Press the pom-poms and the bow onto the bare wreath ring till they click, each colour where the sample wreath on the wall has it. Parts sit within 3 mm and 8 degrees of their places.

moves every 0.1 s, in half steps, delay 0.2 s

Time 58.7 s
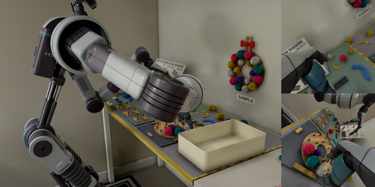C517 R554634563535593513466500594044t521526653i534590654m509590654e515557428 L527618670500600500411500454119t521514652i530370654m506370654e416636662

R604494529
R603500527497500503500
R601500526497500503500e544532561
R600500528497502503500
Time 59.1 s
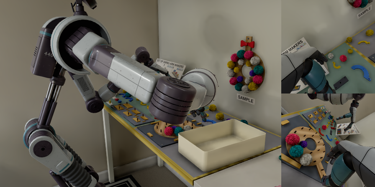C517 R573628568532594512466499594051t521522653i534594654m509594654e522564436 L527618670500600500411500454119t521514652i530370654m506370654e416637662

R602500529498502502500
R603500527498500502500
R603500527498500502500
R603500527498502502500e544512579
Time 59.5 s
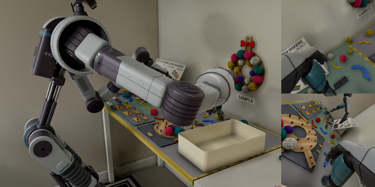C517 R594628574529595511466500594051t521522653i534594654m509594654e532571451 L527618670500600500411500454119t521514652i530370654m506370654e416637662

R601502526498502502500e543506583
R595504525498500502500e539504584
R587508523498500502500e535504581
R568514519
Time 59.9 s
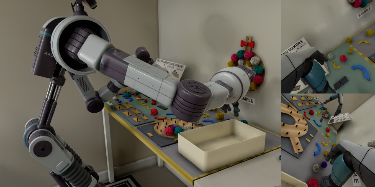C517 R616628580526596510466499594051t521522653i534594654m509594654e541574468 L527618670500600500411500454119t521514652i530370654m506370654e416636662

R543520511498502500500
R522514503
R506506499
hold
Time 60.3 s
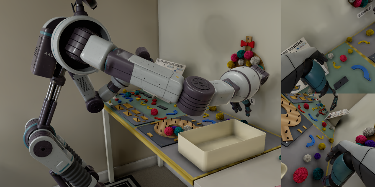C517 R631631584524597509466499594051t521522653i534594654m509594654e547576483 L527618670500600500411500454119t521514652i530370654m506370654e416637662

hold
R500500500500500500500
hold
R500504500
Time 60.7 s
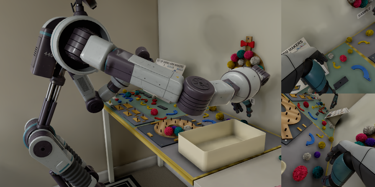C517 R631632584525597509466500594051t521522653i534594654m509594654e547576483 L527618670500600500411500454119t521514652i530370654m506370654e416637662

R500520500
R500538500t500503500i500499500m500498500
R502554500t500506500i500496500m500495500
R502560500
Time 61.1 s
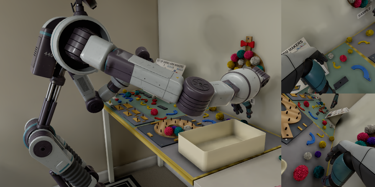C517 R632635584524597509466500594051t521522653i534594654m509594654e547576484 L527618670500600500411500454119t521514652i530370654m506370654e416637662

R500552498t500504500i500496500m500495500
R500532500t500504500i500496500m500495500
R498514500i500496500m500495500
Rt500504500i500496500m500495500
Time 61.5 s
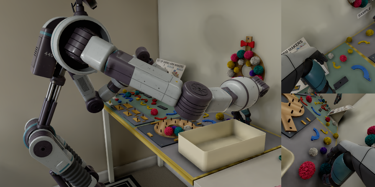C517 R632646584524597509466500594040t521528653i534589654m509588654e545581486 L527618670500600500411500454119t521514652i530370654m506370654e416637662

Rt500499500i500496500m500501500
hold
Ri500496501
Rt501507499i500499500m500497499
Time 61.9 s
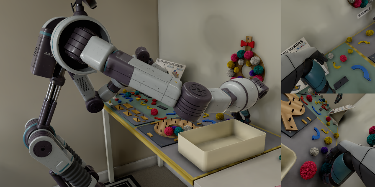C517 R632647584524597509466500594035t521529653i534584654m509585654e545582487 L527618670500600500411500454119t521514652i530370654m506370654e416637662

Rt502514497i499497499m500493498
Rt502520495i499494497m500491497
R500490500t501516496i499493498m499492498e505490497
R500474500e506484493
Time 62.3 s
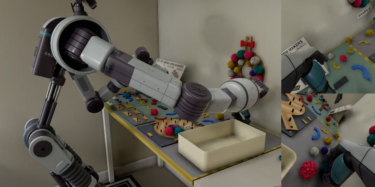C517 R632647584524597509466500594032t521532653i533584654m509584654e545582487 L527618670500600500411500454119t521514652i530370654m506370654e416637662

R489452502t501514497e502480480
R471438502500502500500m500493498e499478465
R449438501500504500500i499493499m500493498
R424452502t501514497i499492498m500492497
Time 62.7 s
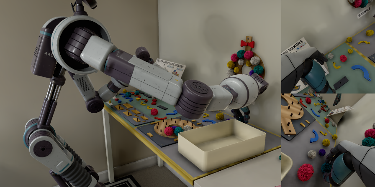C517 R630640584525597509467500594029t521534652i533583654m509583654e545579484 L527618670500600500411500454119t521514652i530370654m506370654e416636662

R405476502500504502500t502516496i499491498m500491497
R399490502502506502500t502518495i499491497m500490496
R397500502502506502500t502519495i499490498e472492439
R397502502502504502500t502520495m499489497
